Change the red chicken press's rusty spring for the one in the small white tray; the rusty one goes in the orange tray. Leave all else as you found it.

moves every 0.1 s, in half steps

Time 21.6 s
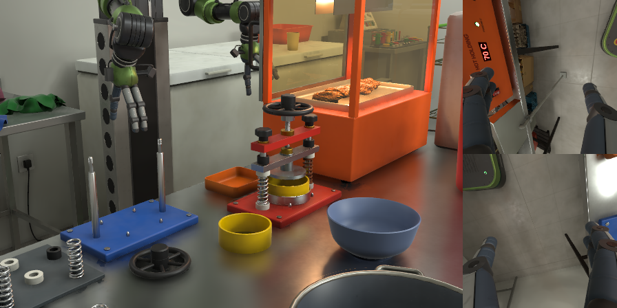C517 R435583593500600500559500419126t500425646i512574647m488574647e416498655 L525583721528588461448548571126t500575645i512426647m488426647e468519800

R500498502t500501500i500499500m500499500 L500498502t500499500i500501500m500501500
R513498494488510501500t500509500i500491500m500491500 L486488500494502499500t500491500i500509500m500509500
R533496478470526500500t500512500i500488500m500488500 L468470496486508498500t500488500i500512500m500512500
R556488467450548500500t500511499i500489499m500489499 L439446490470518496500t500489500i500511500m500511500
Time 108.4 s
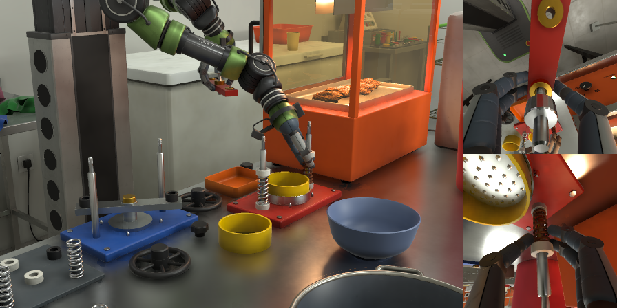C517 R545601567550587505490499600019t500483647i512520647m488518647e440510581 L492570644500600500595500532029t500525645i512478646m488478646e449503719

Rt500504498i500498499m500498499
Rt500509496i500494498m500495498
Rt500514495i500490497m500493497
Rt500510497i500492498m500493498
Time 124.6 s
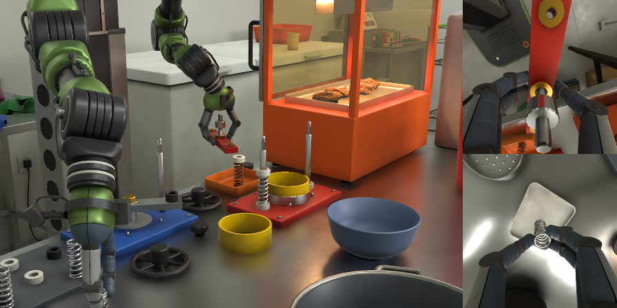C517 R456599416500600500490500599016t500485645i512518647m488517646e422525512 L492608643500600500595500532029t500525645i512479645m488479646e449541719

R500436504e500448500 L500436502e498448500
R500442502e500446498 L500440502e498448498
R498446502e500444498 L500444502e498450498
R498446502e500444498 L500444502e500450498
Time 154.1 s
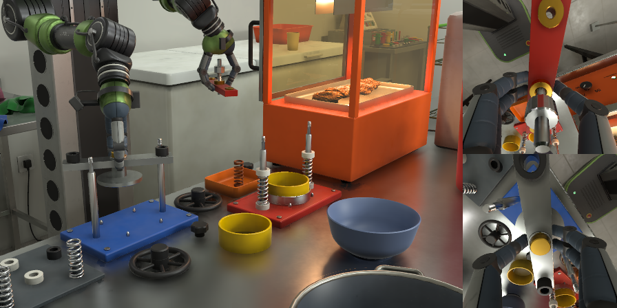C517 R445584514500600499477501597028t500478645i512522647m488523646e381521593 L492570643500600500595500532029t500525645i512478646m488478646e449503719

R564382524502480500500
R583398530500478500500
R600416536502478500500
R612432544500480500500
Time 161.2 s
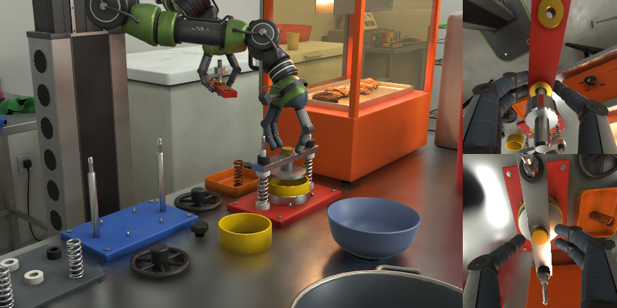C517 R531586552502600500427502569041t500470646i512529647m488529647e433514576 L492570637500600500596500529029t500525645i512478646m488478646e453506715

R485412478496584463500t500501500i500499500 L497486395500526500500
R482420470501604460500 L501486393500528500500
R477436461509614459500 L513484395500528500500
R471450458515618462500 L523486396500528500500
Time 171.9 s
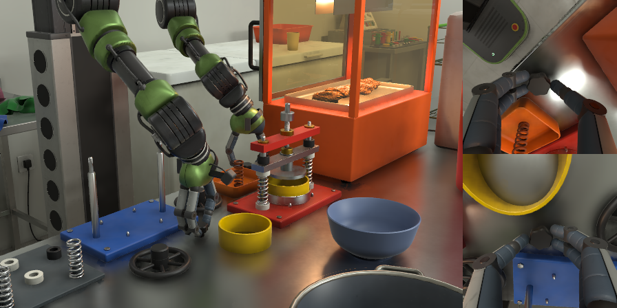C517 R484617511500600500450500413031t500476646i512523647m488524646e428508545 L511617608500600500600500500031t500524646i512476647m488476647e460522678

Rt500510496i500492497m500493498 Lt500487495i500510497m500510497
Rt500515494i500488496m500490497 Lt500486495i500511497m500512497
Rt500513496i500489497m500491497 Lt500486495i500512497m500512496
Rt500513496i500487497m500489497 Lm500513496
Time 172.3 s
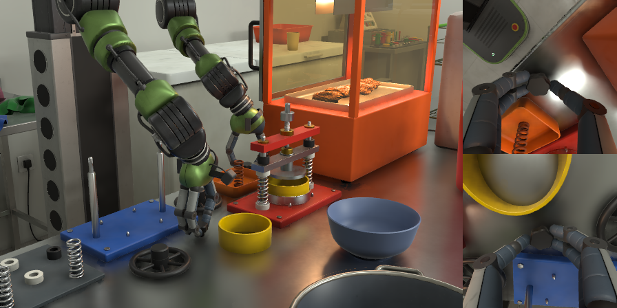C517 R484617511500600500450500413027t500478645i512523646m488523646e428509545 L511617608500600500600500500027t500522645i512477646m488477647e460522678

Rt500514495i500486496m500488496
hold
hold
R500480502t500513496i500488496m500490497 L498480500
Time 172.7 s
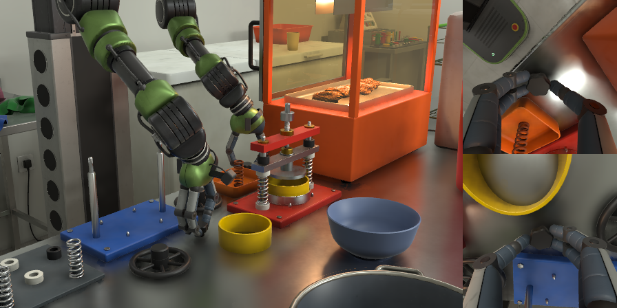C517 R484617511500600500450500413027t500478645i512522647m488522646e428509545 L511617608500600500600500500027t500522645i512477646m488477646e460522678

R501458504500498500500 L498458498500496500500
R509426511500492500500 L497428488500488500500
R518406520500486500500 L499408474500478500500
R533390530500480500500 L512396455500468500500
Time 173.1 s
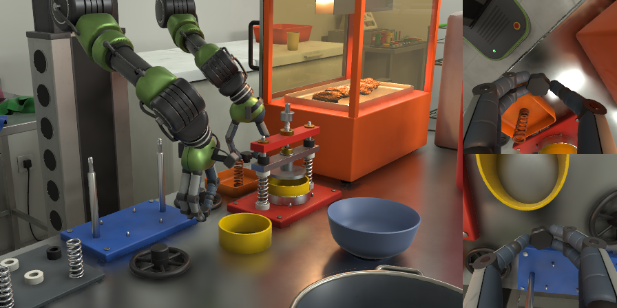C517 R485609511500600500452500412027t500478645i512522647m488522646e423513552 L511609607500600499600500504027t500522645i512477646m488477646e459521680

R546384538500478500500 L525396441500460500500
R557384543500476502500 L540402432500454500500
R565388548500474502500 L551410430500452500500
R568394553500474500500 L557420430502452500500
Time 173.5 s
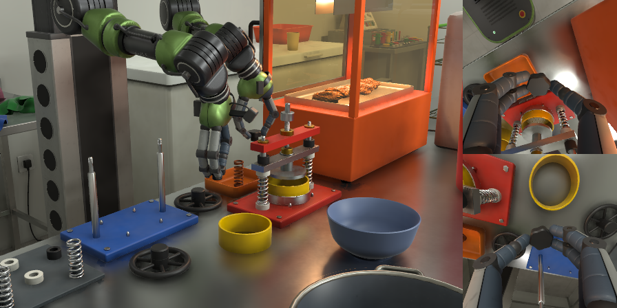C517 R495587519500600499466499406027t500478645i512522647m488522646e423515556 L517590596501600499595500531027t500522645i512477646m488477646e464523669

R572398557502472500500 L561426433502452500500
R575404562502470500500 L562432435502452500500
R577414562502468500500 L564436435500452500500
R570438557500470500500 L568442436500452500500
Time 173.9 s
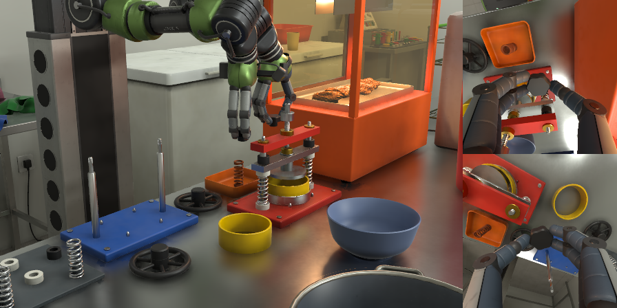C517 R508571529500600500483500401027t500478645i512522647m488522646e431512557 L528578584500600500582500557027t500522645i512477646m488477646e473522651

R559466547500474500500 L569446434500452500500
R540500535500478500500 L568454436500452500500
R523520523502484500500 L566464438500454500500
R509522511 L554482450500460500500
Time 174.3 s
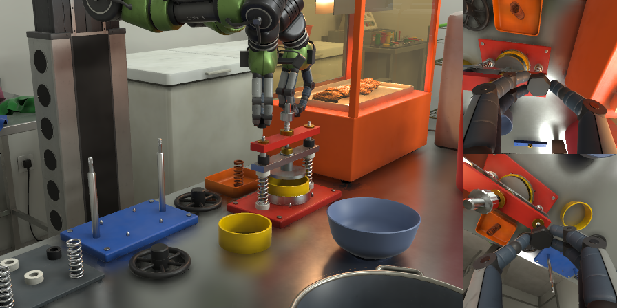C517 R516568535499600500498500400027t500478645i512522647m488522646e439508558 L540570572500600500562500578027t500522645i512477646m488477646e485516633

L539498464500468500500
L518506482500480500500
R498498502 Lt500487496m500512496
hold
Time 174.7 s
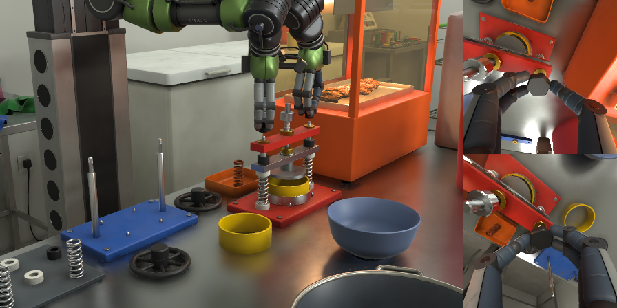C517 R517570536499600500499500400027t500478645i512522647m488522646e440507558 L545570567500600500550500587027t500522645i512477646m488477646e490512626

hold
Rt500512496
hold
hold
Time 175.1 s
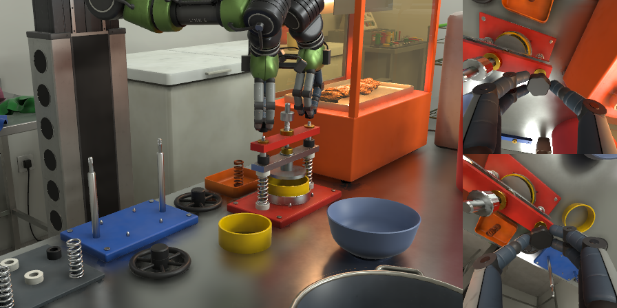C517 R517570536499600500499500400027t500478645i512522647m488522646e440507558 L545570568500600500550500587027t500522645i512478646m488478646e490512626

L500498500
L498500500
L498500500
hold
hold
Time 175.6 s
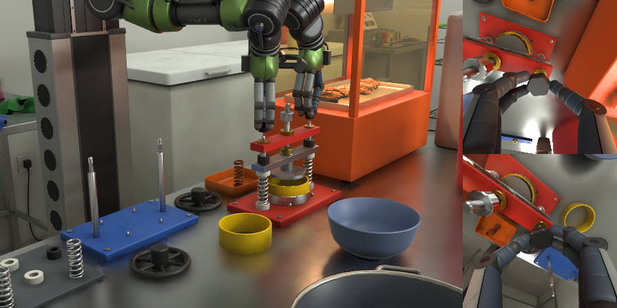C517 R517570536500600500499500400027t500478645i512522647m488522646e440507558 L545571567500600500550500587027t500522645i512478646m488478646e490511625

R498500502498498500500
R500504502 L500502504
R501508504 L499504506
R501510504 L497508508
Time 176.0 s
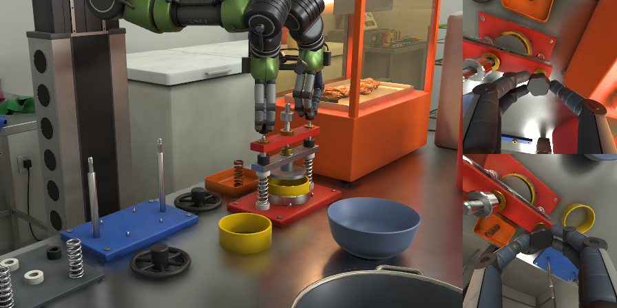C517 R517571536500600500500500400027t500478645i512522647m488522646e440507558 L546571567500600500550500587027t500522645i512478646m488478646e490512626

R500510504500500498500 L497510506
R500510502 L498512504
R498510502 L498512502
R498508500
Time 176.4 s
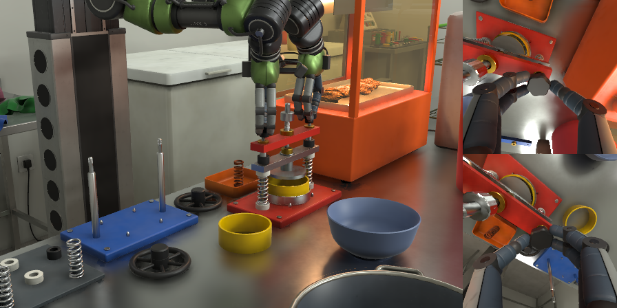C517 R517573536500600500500500400027t500478645i512522647m488522646e440507558 L545573568500600500550500587027t500522645i512478646m488478646e490512626

hold
R498502502
hold
Lt500488496m500511497
Rt500513496i500487496m500489496
R500498502 L498500502
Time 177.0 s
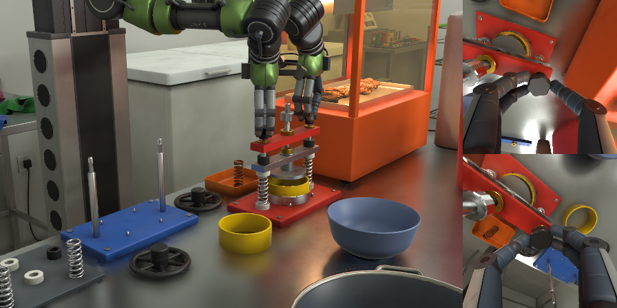C517 R517574536500600500500500400027t500478645i512522646m488522646e440507558 L545574568500600500550500587027t500523645i512478646m488478646e490512626

R500500502500508500500 L498502502500508500500
R502500502500548500500 L498502502500550500500
R502500500500596500500 L500502500500598500500
R502500500500632498500 L500502500500634500500
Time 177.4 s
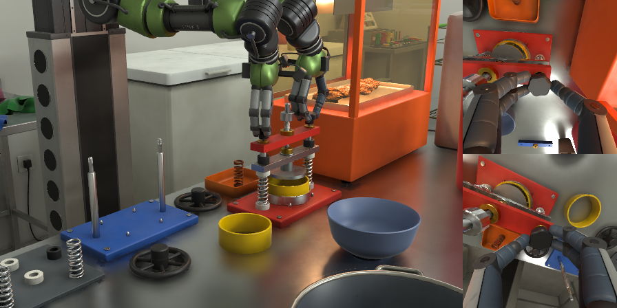C517 R517574536499600499467499406027t500478645i512522646m488522646e437509559 L546574568499600500576501565027t500523645i512478646m488479646e488514629

R502500500500646498500 L500502500500646498500
R500498498500650498500t500515496i500487496m500488497 L500500500500650498500
R500496498500650498500 L500498500500648498500
R500492498500646498500 L500494500498646500500
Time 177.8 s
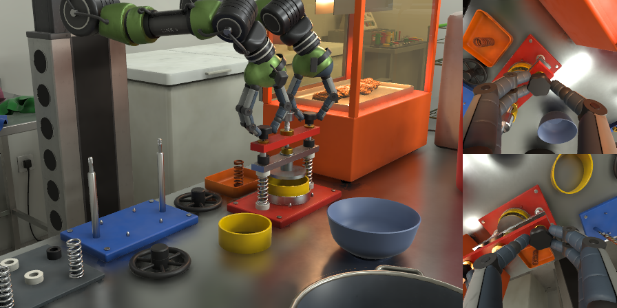C517 R517574536499600500406499466027t500477645i512521646m488522646e424516566 L546574568499600501598501483027t500523645i512479646m488479646e481519641

R500490498499638496500t500514496i500488497m500490497 L500492500498638498500
R500490498499600496500t500512496i500489497m500491497 L502492500496602498500
R500490500499554496500t500511497i500490497m500492497
R500492500498518498500t500509497i500491497m500493497 L500492500
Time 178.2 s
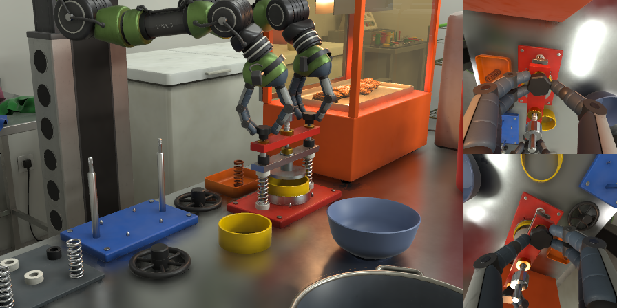C517 R518573536500600500402500519028t500477645i512522647m488522646e419519571 L546574567500600501576501435028t500523645i512478646m488478646e479521647

Rt500508498i500492497m500493498
Li500509497m500509497
Rt500506498i500493498m500494498 Lt500490497i500508497m500508497
R498494500t500503499i500497499m500497499 L500496500t500496499i500503499m500503499
R496498501500496500500t500499500i500501500m500501500 L498498500500498500500t500501500i500499500m500499500
R496500501500464500500t500498500i500502500m500502500 L496500501500464500500t500502500i500499500m500499500
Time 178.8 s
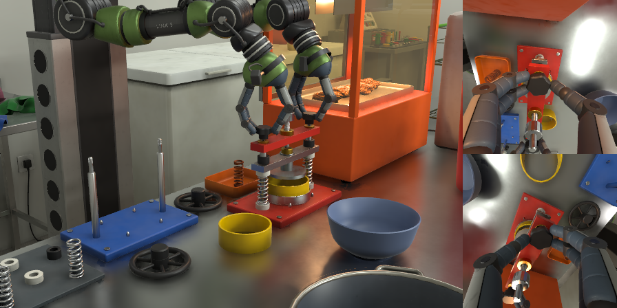C517 R518573536500600500402501520030t500476646i512523647m488524646e419519571 L546574567500600500575500434030t500523645i512477647m488477647e479521647

R496500503500420502500t500497500i500503500m500503500 L496500501500422500500t500503500i500498500m500498500
R498502502500382502500t500496500i500504500m500504500 L496502501500384500500t500504500i500497500m500497500
R498500502502362500500m500502500 L498502500500364498500
R500500502502354500500 L500500500500354498500t500502500
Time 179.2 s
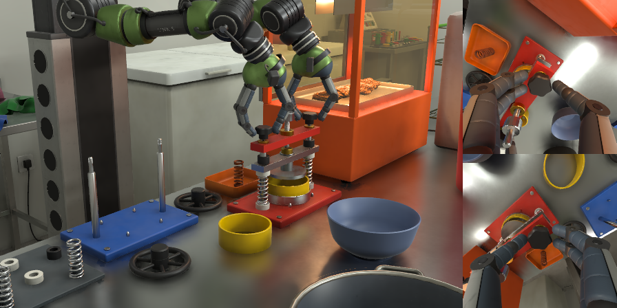C517 R517574536499600499407499464038t500472646i512527647m488527647e423517567 L545574568499600500599501485037t500527645i512474647m488474647e481519642

R500496500502352498500t500502500i500498500 L500498500500352498500t500500501i500501500m500501500
R500496502502352500500t500506500i500494500m500495500 L500496502500352498500t500496500i500505500m500505500
R498496502502352500500 L498496502502352500500t500495500
R498496504502382500500t500501500m500495500 L498496504502382500500t500498500i500501500m500501500
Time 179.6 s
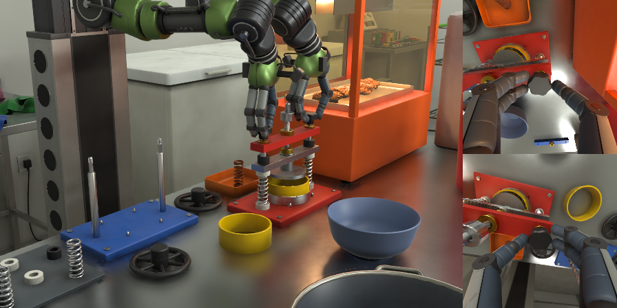C517 R517574536500600499459499409033t500474646i512524647m488525647e435510560 L546574567500600499581500558033t500526646i512476647m488476647e487514630

R498498504502430500500t500504498i500498499m500500499 L498498504502430500500t500494498i500504499m500504499
R498498504502502500500t500509497i500495498m500496499 L498498504502502500500t500488496i500508497m500508497
R496498501500572500500t500510497i500494498m500495499 L496498501500572502500i500509497
R496498501500620500500t500510497i500493498m500493498 L496498500500620502500i500510497m500507498
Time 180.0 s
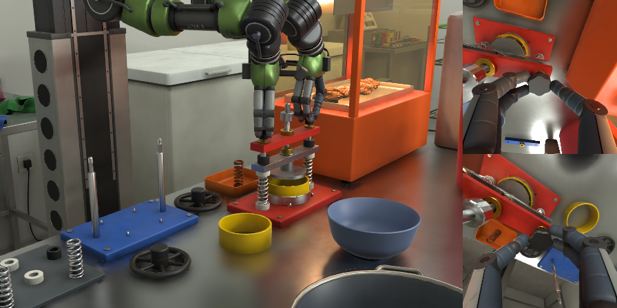C517 R518574536500600500491500400029t500477645i512522646m488523646e437509559 L546574568500600500558500582028t500523645i512477646m488479646e489513628

R496498501500644500500t500511497i500493498m500492498 L496498501500642500500t500490497
R496498501500650500500t500513495i500492497m500491497 L496498501500648498500t500488496i500510497m500508498
R496498501500650498500t500514495i500490497m500490497 L496498501500650498500t500487496i500512497m500509498
R496498501500646498500t500515495 L498498502498646500500t500485495i500513496m500510497
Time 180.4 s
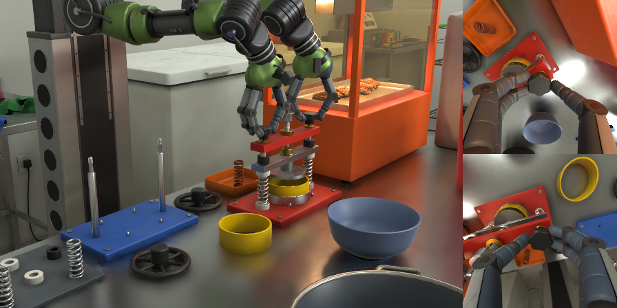C517 R517574536499600500415499448027t500477645i512521646m488522646e425516565 L546574567499600501600501503027t500523645i512478646m488479646e482519640

R496496501498640498500m500490497 L498496504498640500500
R498496504498618498500t500509497i500494498m500494498 L498496502496618498500t500491497i500507498m500506498
R498496504499574496500t500502500i500499500m500499500 L500496502496576498500t500499500i500501500m500501500
R498496504498518498500t500499500i500501500m500501500 L500496502498518498500t500501500i500499500m500499500
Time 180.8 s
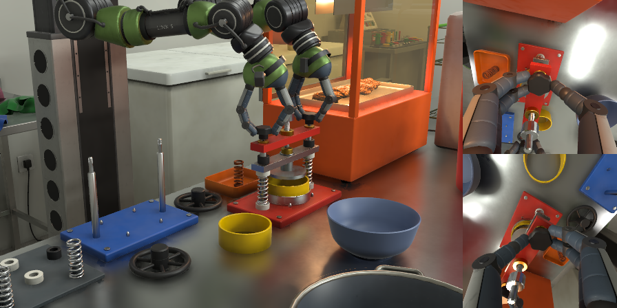C517 R517574535499600500401499516028t500476645i512521646m488522646e419519571 L545574567500600501577500437028t500523645i512477646m488479646e479521647

R498496504500452500500t500498500i500503500m500503500 L500498502500452500500t500503500i500498500m500498500
R500498502500404500500t500497500i500504500m500504500 L500498502500402500500t500503500i500497500m500496500
R500498502500372500500t500498499 L500498502500372500500i500497500
R500500500500358498500 L500498500500360498500t500501500
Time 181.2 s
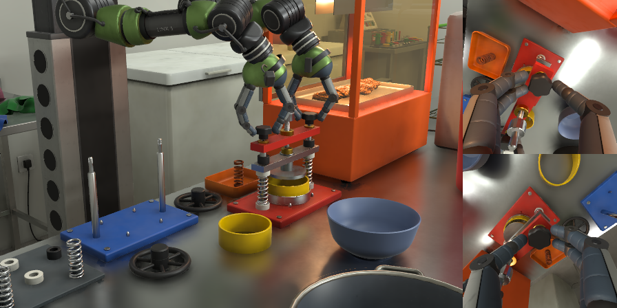C517 R517574536499600500403499474036t500472645i512524646m488526646e422518568 L545574568499600501597501475035t500527645i512474647m488475646e480520644

R500498500500352498500t500499500i500503500 L500498498500354498500
R500498500502350498500t500504500i500496500m500496500 L500498500500352496500t500496500i500505500m500504500
R500496500502352500500 L498498500500350498500
R500496502502364500500t500504500m500496500 L498496502502362498500
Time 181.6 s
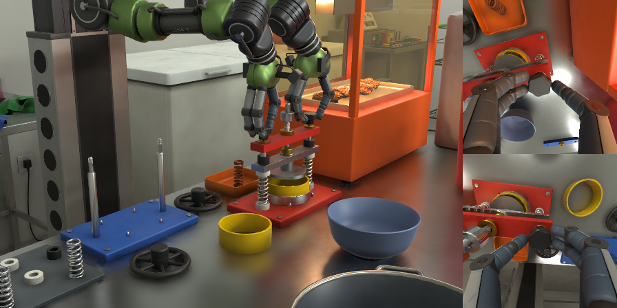C517 R517574536500600499449499414034t500474645i512524646m488525646e433512560 L546574568500600500587500549033t500526645i512476647m488476646e486515632

R500496504502406500500t500500501i500501500m500501500 L498496502502406500500i500502499
R498496504502462500500t500506498i500496499m500496499 L498496504502464500500t500491497i500505498m500505498
R496496501500538500500t500512496i500491497m500492497 L498498504500540500500t500485495i500510497m500510497
R496498501498598500500t500512496m500490497 L496496501500598500500i500511497m500510497
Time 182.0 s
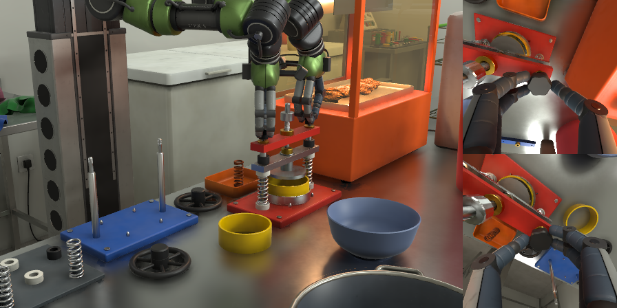C517 R518574536500600500492500400028t500476645i512521646m488523646e439508558 L546574567500600500558500582028t500523645i512478646m488479646e489512627

R496498501500636500500 L496496501500634500500t500488496
R496496501500648500500t500512496i500492497m500490497 L496496501500646500500t500490497i500510497m500507498
R496496501500650498500t500513496i500491497 L496496501500650500500t500488496i500510497m500508498
R496496501500650498500t500514495i500490497m500489497 L498496502498648500500t500486495i500512496m500510497
